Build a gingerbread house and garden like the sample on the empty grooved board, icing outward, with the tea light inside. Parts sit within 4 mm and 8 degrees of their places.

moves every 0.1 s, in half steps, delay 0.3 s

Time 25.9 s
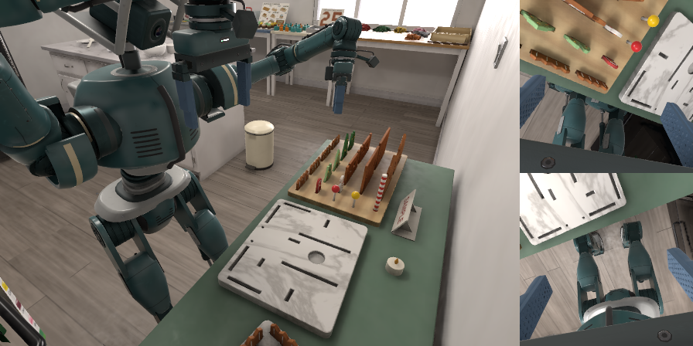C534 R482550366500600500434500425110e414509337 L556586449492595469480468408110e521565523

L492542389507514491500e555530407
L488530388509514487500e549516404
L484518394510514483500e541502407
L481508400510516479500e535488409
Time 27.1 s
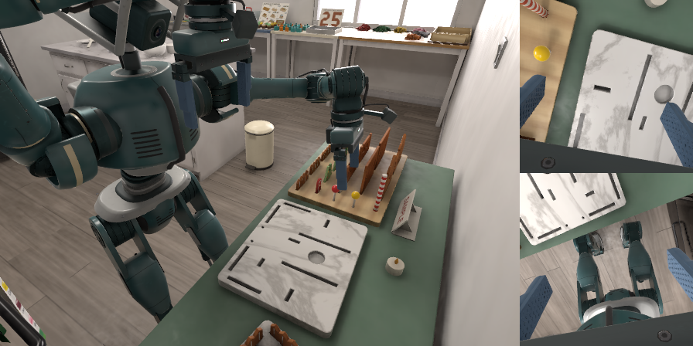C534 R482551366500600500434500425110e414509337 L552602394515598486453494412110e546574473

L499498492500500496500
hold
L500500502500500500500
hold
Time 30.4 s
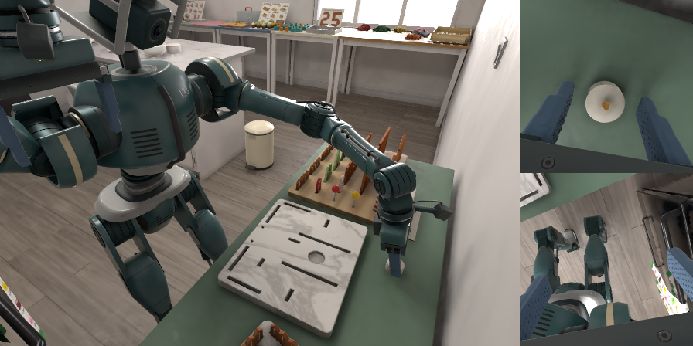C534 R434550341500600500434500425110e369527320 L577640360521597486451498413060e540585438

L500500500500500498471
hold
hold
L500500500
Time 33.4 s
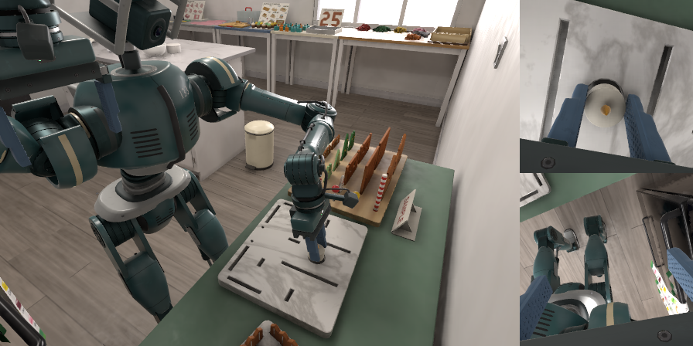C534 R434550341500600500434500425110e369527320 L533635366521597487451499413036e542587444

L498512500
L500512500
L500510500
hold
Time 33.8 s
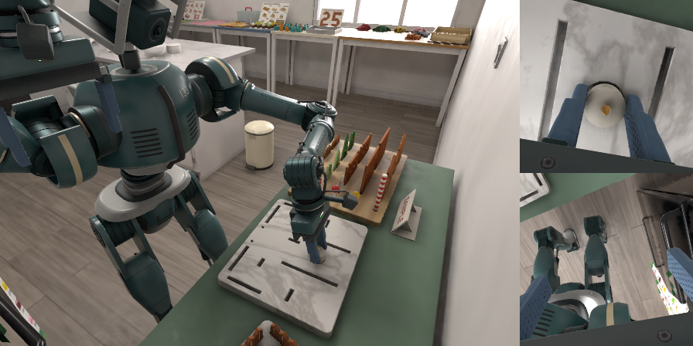C534 R434550341500600500434500425110e369527320 L533637366522597486451499413036e542587445

hold
L500502500500500500510
hold
hold
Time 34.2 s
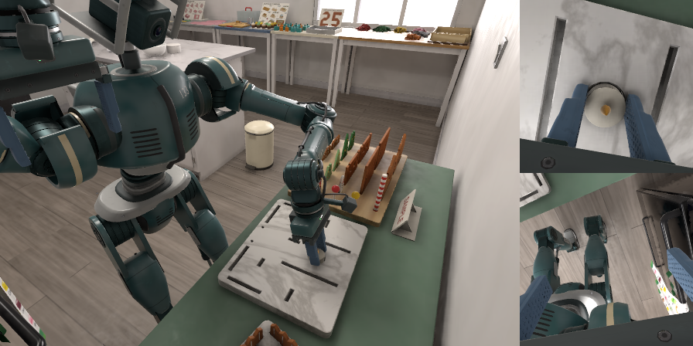C534 R434550341500600500434500425110e369527320 L533638366522597486451499413036e542588445

hold
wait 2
L498484504500500500479
L493468507
L496454522500500500500
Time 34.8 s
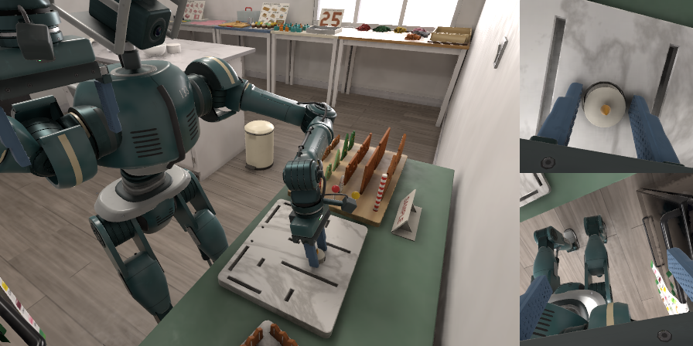C534 R434550341500600500434500425110e369527320 L533638366522597486451499413046e541588445

L502454542502504500500
L510458565510520499500
L515468578518538498500
L515478578524552498500
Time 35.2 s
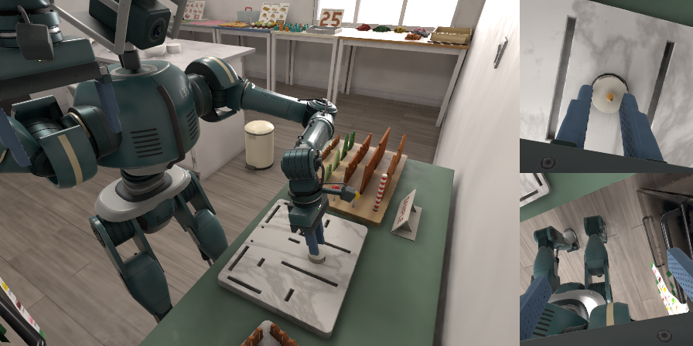C534 R434550341500600500434500425110e369527320 L532632369522597487451499413025e542586446

L514486570528558499500
L512488565528560499500e506474541
L512490565528560501500e504472539
L514488566528560503500
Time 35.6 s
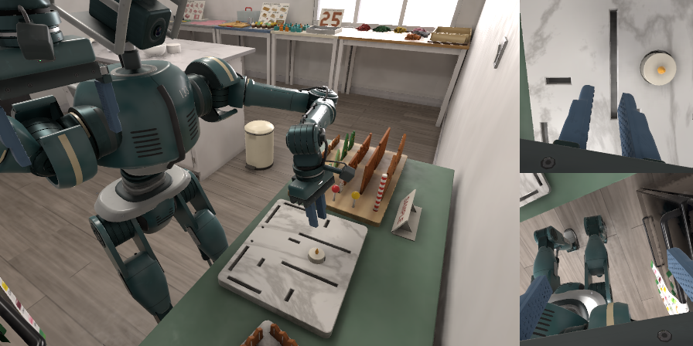C534 R434550341500600500434500425110e369527320 L534625384520598493428510431025e545581458

L514490566528562505500
L512492563526562506500
L512492563525560508500
L514492566525560508500
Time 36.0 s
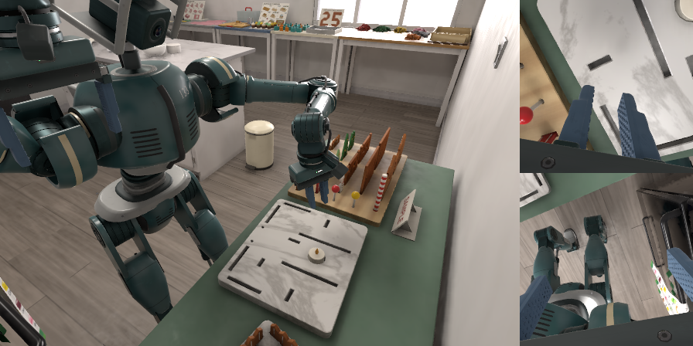C534 R434550341500600500434500425110e369527320 L537623398518598503406519471025e546576466

L514494566525560510500
L514496570525560512500
L514498572523558512500
L515504572517542510500
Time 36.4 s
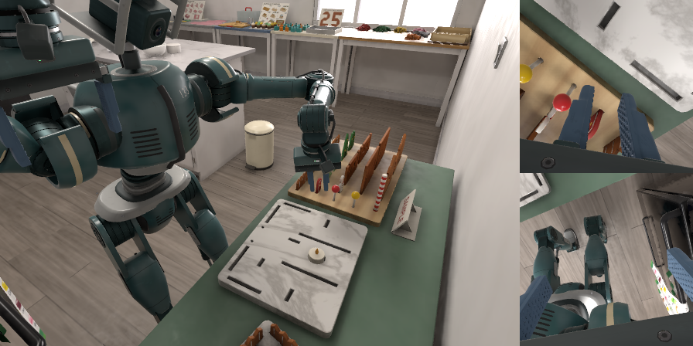C534 R434550341500600500434500425110e369527320 L539621411516598513402514517025e546574476

L514514568509526507500
L512526547
L506530525502504500500
L503522508
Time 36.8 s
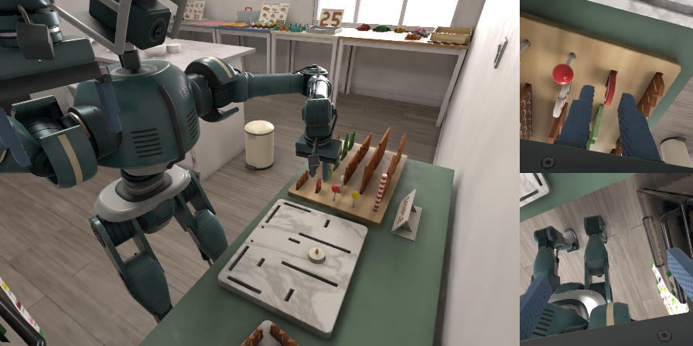C534 R434550341500600500434500425110e369527320 L542622426514597521414502551025e544573487

hold
hold
hold
L504526504
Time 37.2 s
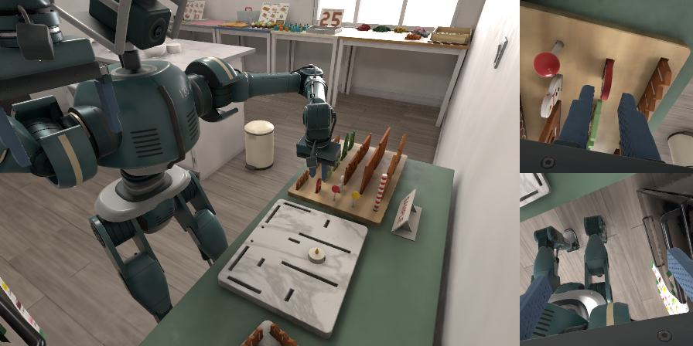C534 R434550341500600500434500425110e369527320 L543627431514597522416500554025e542575493

L507550509500498502500
L507546509
L504524504
hold
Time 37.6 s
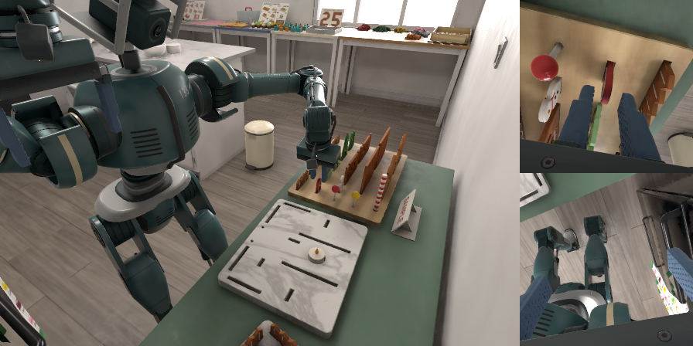C534 R434550341500600500434500425110e369527320 L544630432514597522415500553025e541575494

L500502502
hold
hold
L500500500500500500476
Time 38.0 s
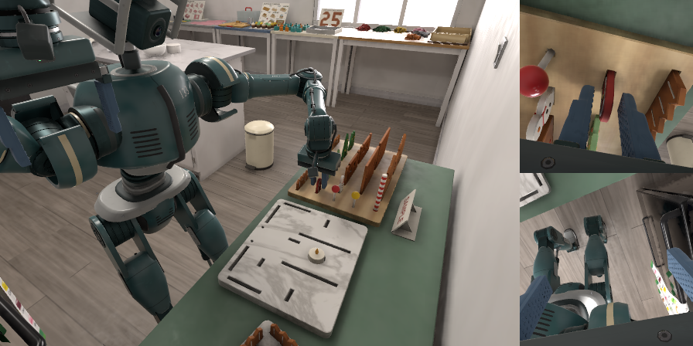C534 R434550341500600500434500425110e369527320 L544635433513597522415500553025e541577495

hold
hold
hold
hold
hold
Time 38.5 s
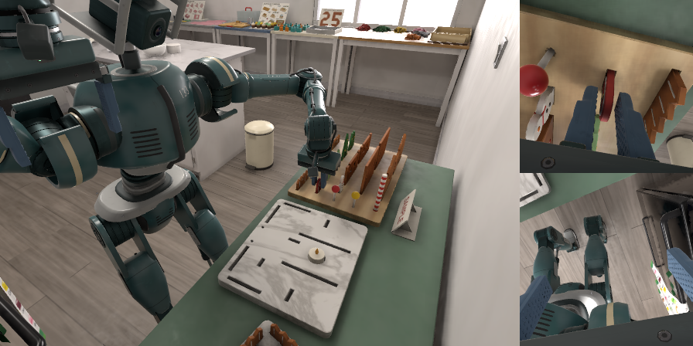C534 R434550341500600500434500425110e369527320 L544635433513597522415500553014e541577495

L500496500
L500482500
L498466496
L490456477500498500500e510482475
L480458454498492500500
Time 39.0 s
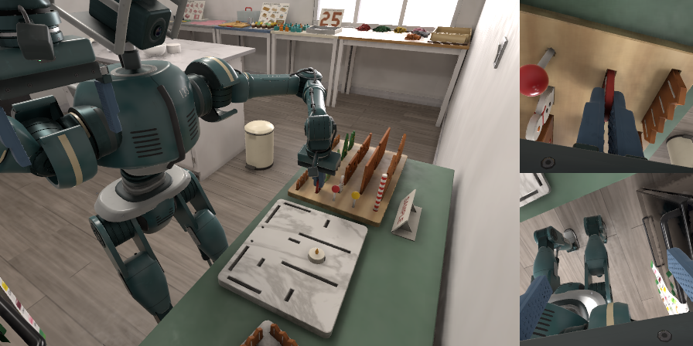C534 R434550341500600500434500425110e369527320 L545635433513597522415500553006e541577495

L472468437496470500500
L466480431492448501500
L468488435490434501500
L469494441492432501500
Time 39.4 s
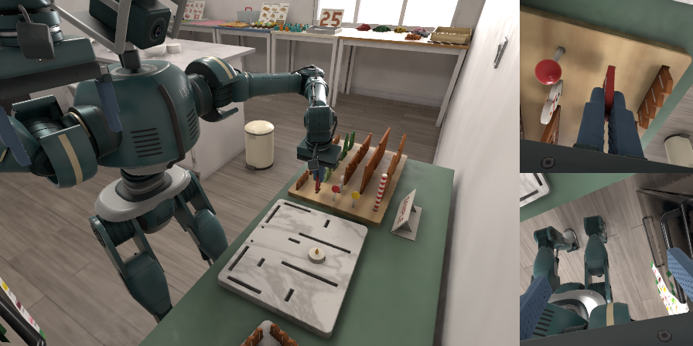C534 R434550341500600500434500425110e369527320 L543627428513597521414500551006e543574490

L471496443494430501500
L469498441496430504500e505502448
L469498443496430504500e503500450
L469498443498430504500e501504450
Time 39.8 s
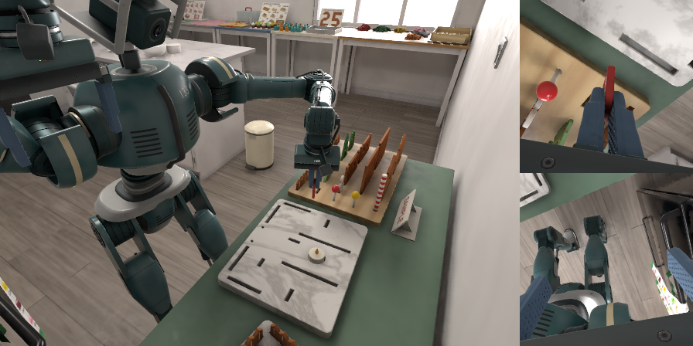C534 R434550341500600500434500425110e369527320 L536624415504598520401502511006e546575477

L469498443502430504500e499508448
L469498441504432504500e498504452
L469502439504432504500e496502451
L470504437506434505500
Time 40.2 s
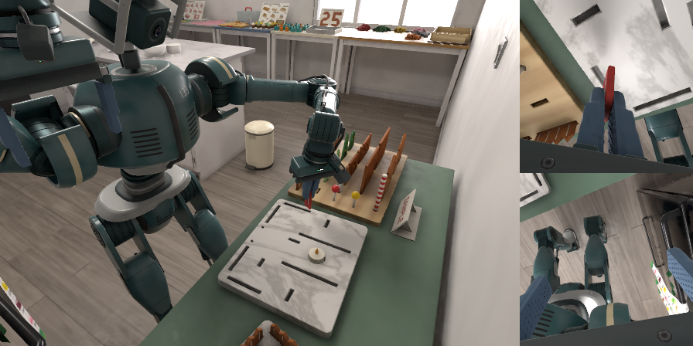C534 R434550341500600500434500425110e369527320 L530623403492598517408499461006e546576466

L468510433506446505500
L468522435504464502500
L480532456502482502500
L492536481
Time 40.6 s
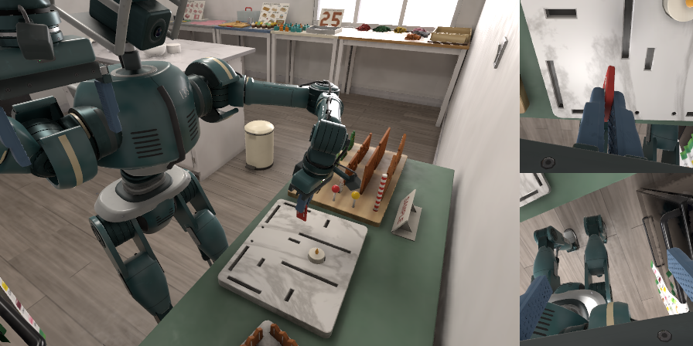C534 R434550341500600500434500425110e369527320 L524623390481597514437499423006e546577455

L498524496
hold
hold
hold
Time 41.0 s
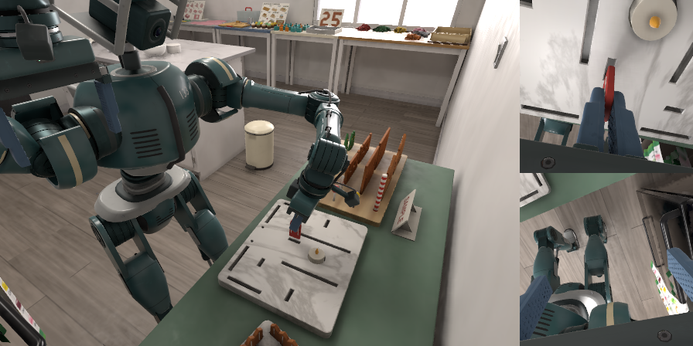C534 R434550341500600500434500425110e369527320 L519630380477596513451500413006e543581447

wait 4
L502500502
hold
L500500500
hold
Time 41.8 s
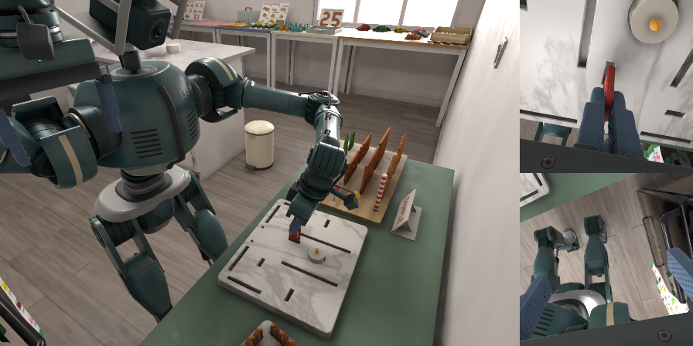C534 R434550341500600500434500425110e369527320 L519630380477597513450500413006e543581447

L498500500500498498500
hold
L500504502500500496500
L500508502500500498500
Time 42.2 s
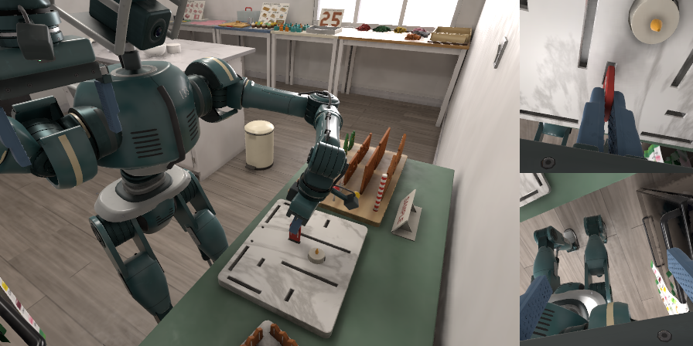C534 R434550341500600500434500425110e369527320 L519630380477597513451500413006e543581447

L500512500
L500512500
L500512500
L500512502
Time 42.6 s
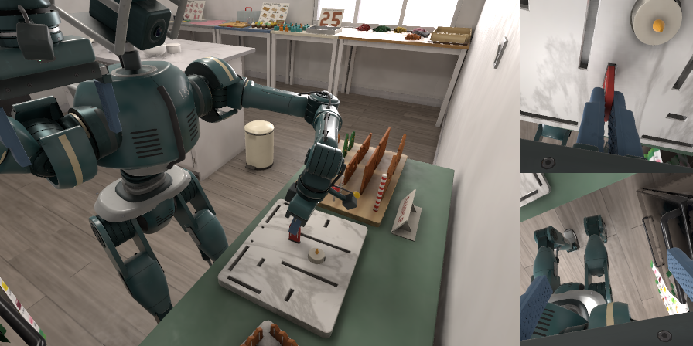C534 R434550341500600500434500425110e369527320 L519631381479597513451501413006e543581447

L500508502
L500504500
hold
hold
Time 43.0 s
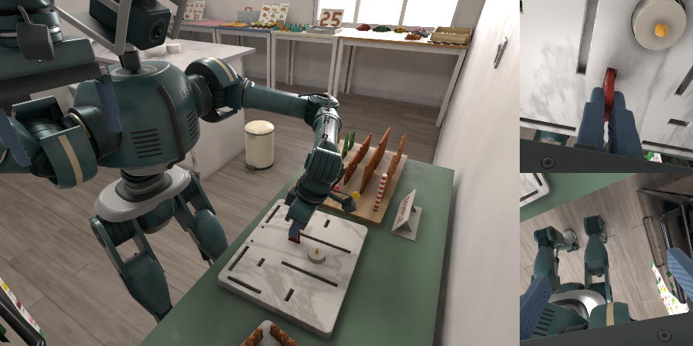C534 R434550341500600500434500425110e369527320 L519633381479597513451501413006e543582447

L500500500500500500510
hold
hold
hold
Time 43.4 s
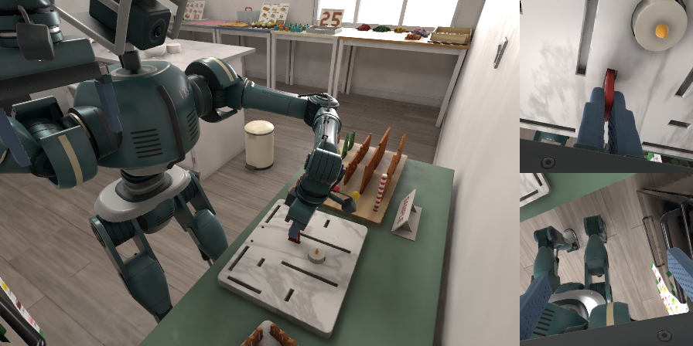C534 R434550341500600500434500425110e369527320 L519634381479597513451501413006e543583447

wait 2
L504484498500500500508
L510464497
L518446504
L528440519498502500500
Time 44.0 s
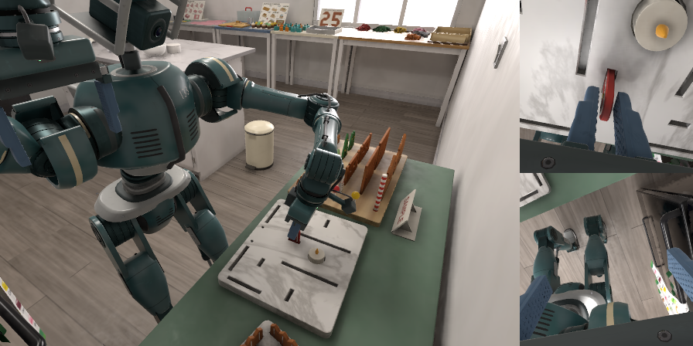C534 R434550341500600500434500425110e369527320 L519634381479597513451501413016e543583447

L548446551496512500500
L561458578494526499500e515476580
L568474591488544499500e511482595
L568482589484560499500e505486599
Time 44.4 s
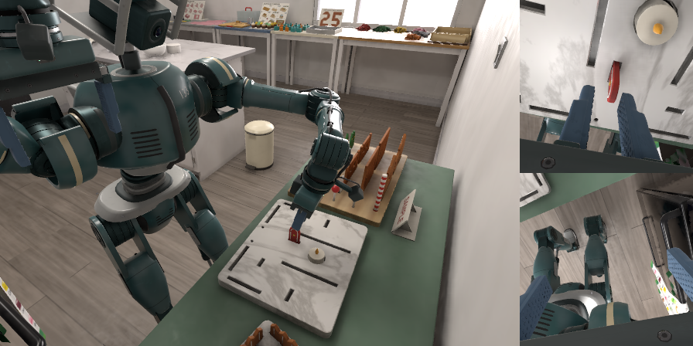C534 R434550341500600500434500425110e369527320 L523624382479597512451500413024e544578449

L565490584484568497500
L563490582486570497500
L563492582486570497500
L563494582488568497500
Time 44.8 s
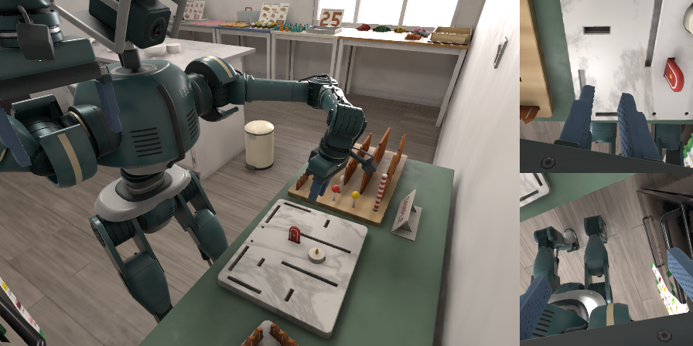C534 R434550341500600500434500425110e369527320 L536618399483598509428494431024e546575468

L563494582488568495500
L561494582491570493500
L561496582491570493500
L563498582493570493500
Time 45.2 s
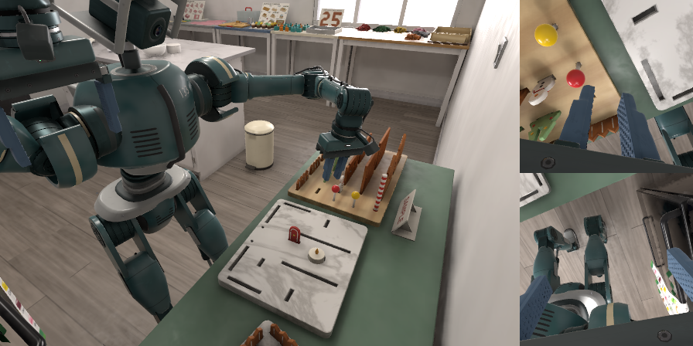C534 R434550341500600500434500425110e369527320 L549616416489599505404491474024e544574486

L565500584493566493500
L563502584495560493500
L557508582496542496500
L546516568498522498500
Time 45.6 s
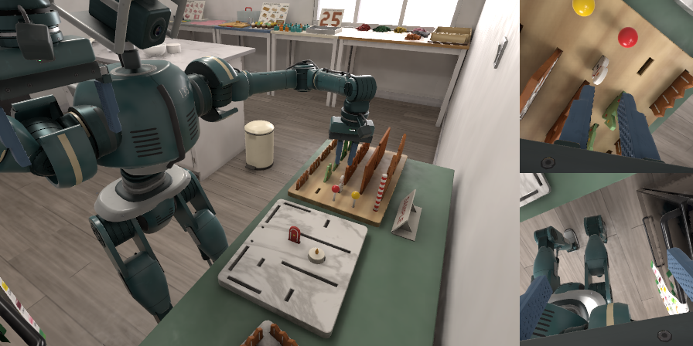C534 R434550341500600500434500425110e369527320 L561615434496600501403496524024e538573501

L528526543500508498500
L514534519
L504524504
hold
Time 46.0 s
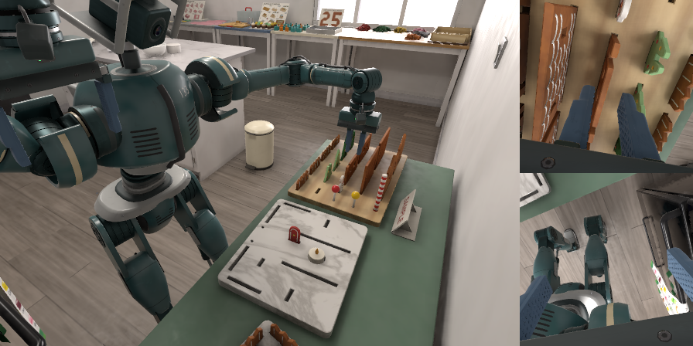C534 R434550341500600500434500425110e369527320 L573616450499600498415500552024e532572512

L500500500
L500500500
L500504500
L498526498
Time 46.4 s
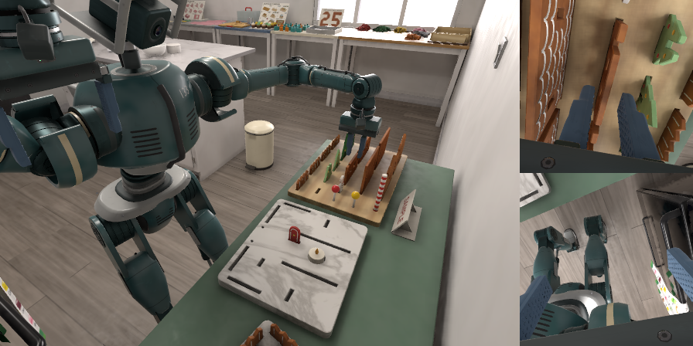C534 R434550341500600500434500425110e369527320 L574621452500600499415500553024e531572513

L498546498502502500500
L498542498
L500524498
hold
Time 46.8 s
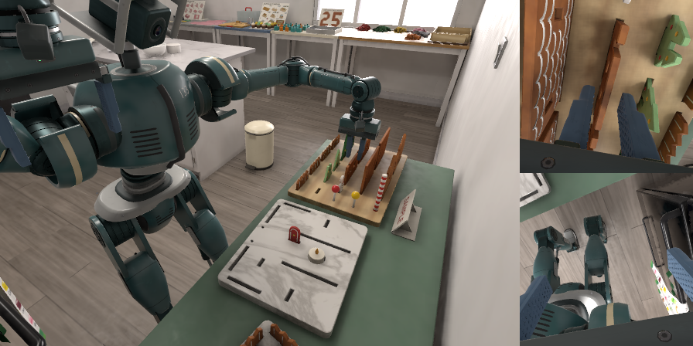C534 R434550341500600500434500425110e369527320 L574624452500600499415500553024e531573513

L500502500
hold
hold
L500500500500500502476
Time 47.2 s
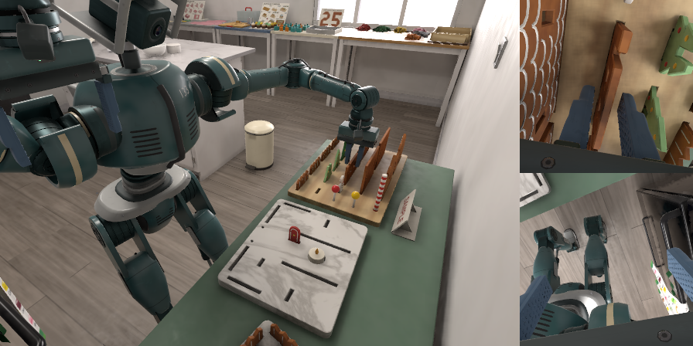C534 R434550341500600500434500425110e369527320 L574629452500600500416500554024e531574512

hold
hold
hold
hold
hold
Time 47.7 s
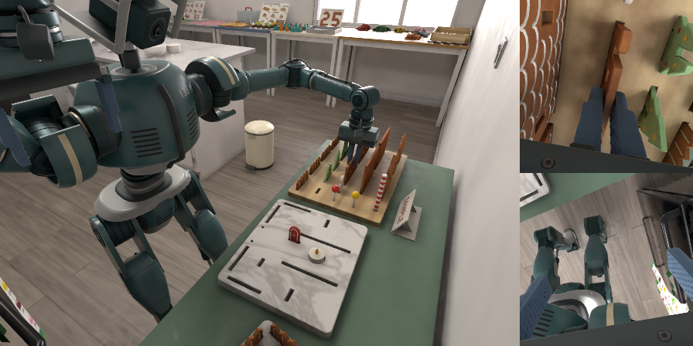C534 R434550341500600500434500425110e369527320 L574629452499600500416499554007e531574512

L500490502
L502472502
L500450498500500498500
L499430492500498498500
L488416475500492500500
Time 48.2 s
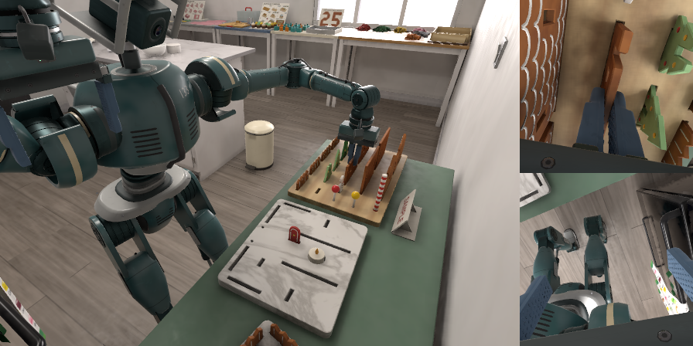C534 R434550341500600500434500425110e369527320 L574628452499600500415499553007e531574512

Re500502500 L475412449500482500500e523484468
L463422424500470500500
L451442403500454500500
L444466390500444500500
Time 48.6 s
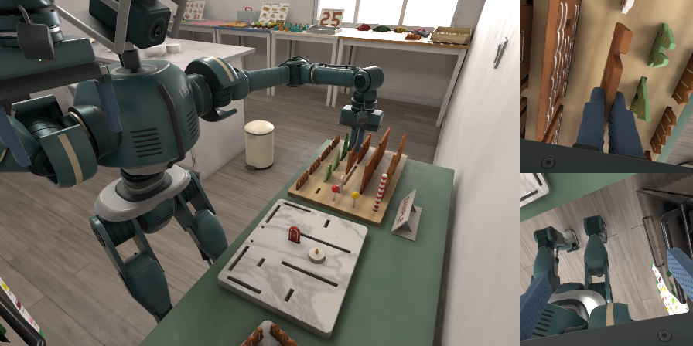C534 R434550341500600500434500425110e369527320 L573613449499600499413500550007e532572511

L440482384500438500500
L438492384498436500500
Re498500500 L436500384498436502500e527494406
L436506384498436502500e521494400
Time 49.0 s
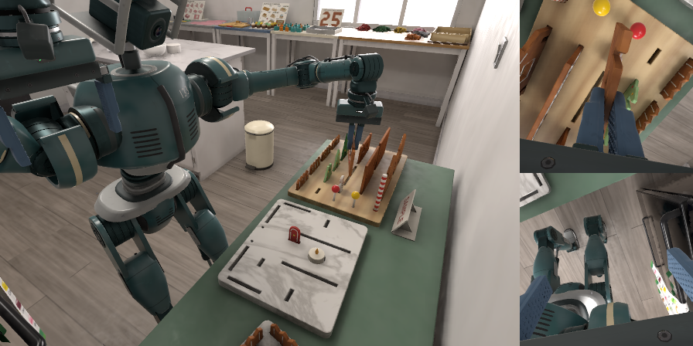C534 R434550341500600500434500425110e369527320 L563602429500600500402500519007e540570498

L439506382498434500500e514490393
L437508382498436500500e506476390
L437508382500436500500e498476391
L437510382500436500500e489482384
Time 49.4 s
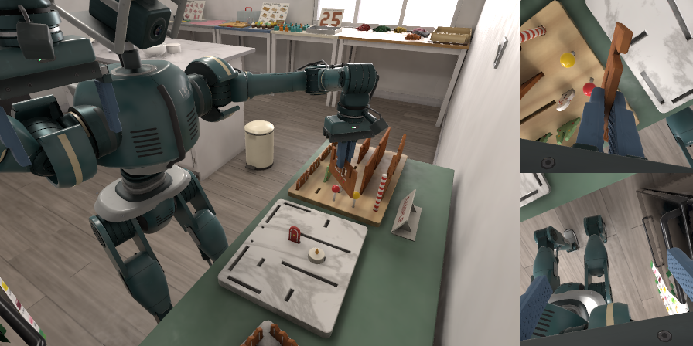C534 R434550341500600500434500425110e369527320 L550602404500600500404500473007e546569478

L436518384498436500500
L438528386498442500500
L442542392498452502500
L452556411498466502500
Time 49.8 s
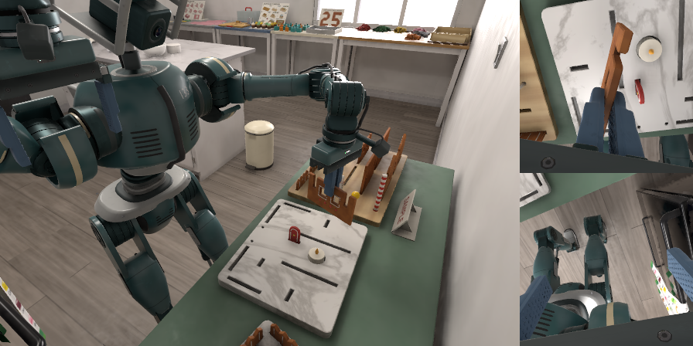C534 R434550341500600500434500425110e369527320 L537604379500600501425500433007e546565454

L466566437498480500500
L483568464
L493558485
L498540496e500516502
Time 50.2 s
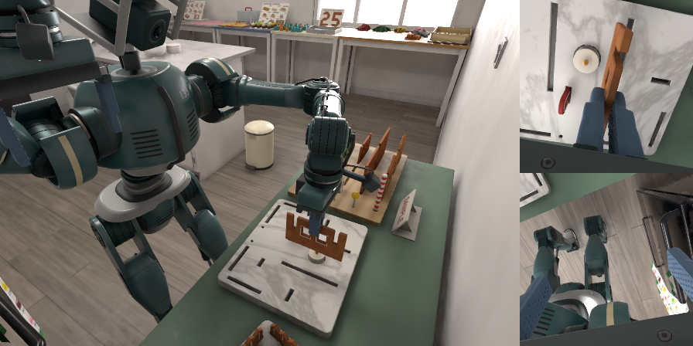C534 R434550341500600500434500425110e369527320 L526614359499600501449500414007e539568433

Le500504500
L502504500
hold
hold
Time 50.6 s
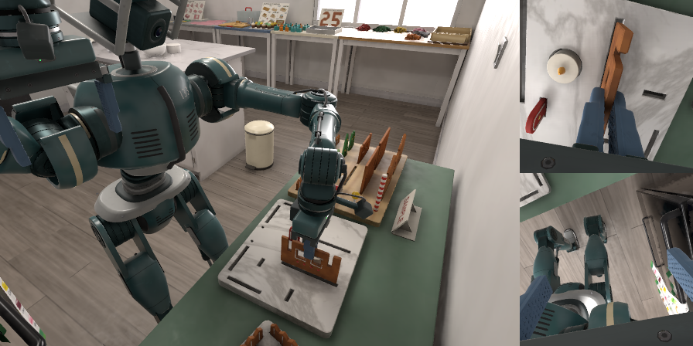C534 R434550341500600500434500425110e369527320 L525624356500600500451500413007e537574429

L500498500502498500500
L502500500
L502502498
L502508500
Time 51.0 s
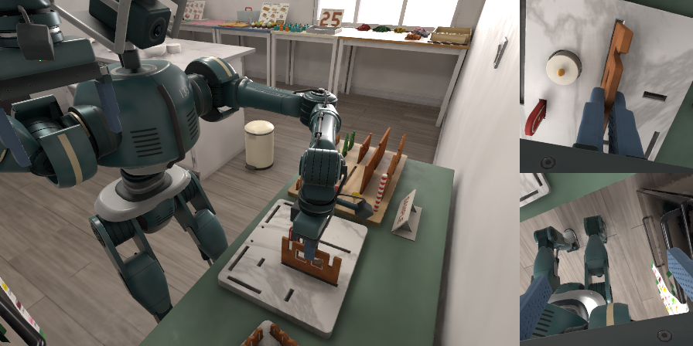C534 R434550341500600500434500425110e369527320 L525624356500600500451500413007e537574429

L500510500
L500512500
L500512500
L500512500
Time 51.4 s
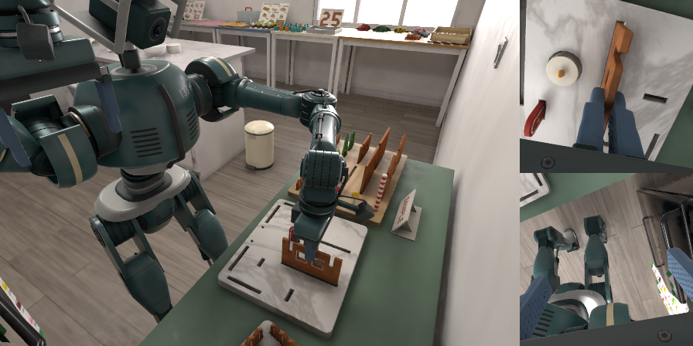C534 R434550341500600500434500425110e369527320 L525625355500600501451500413007e537574428

L502512502
L502506500502500500500
hold
hold
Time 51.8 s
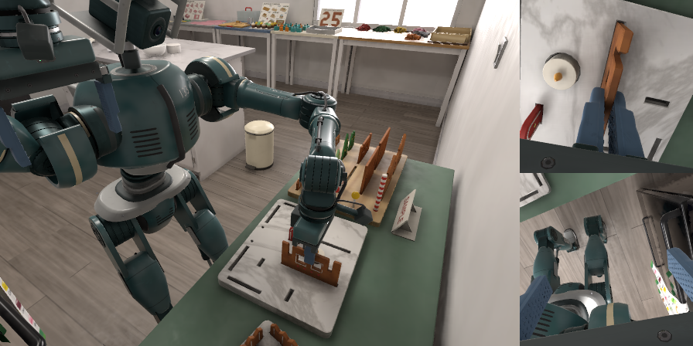C534 R434550341500600500434500425110e369527320 L525628355499600501451500413007e537575429

L500502502500500498510
hold
hold
hold
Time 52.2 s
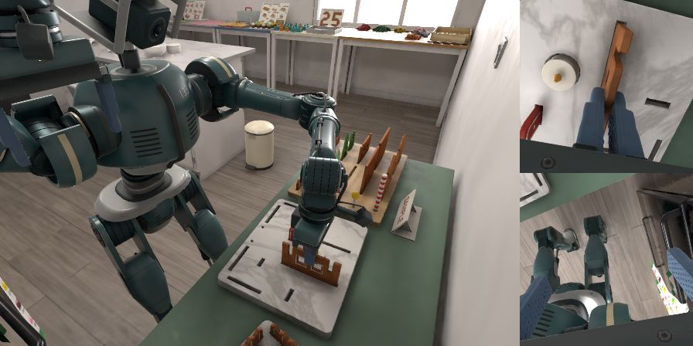C534 R434550341500600500434500425110e369527320 L525628355499600501451501413007e537576428

hold
hold
hold
hold
hold
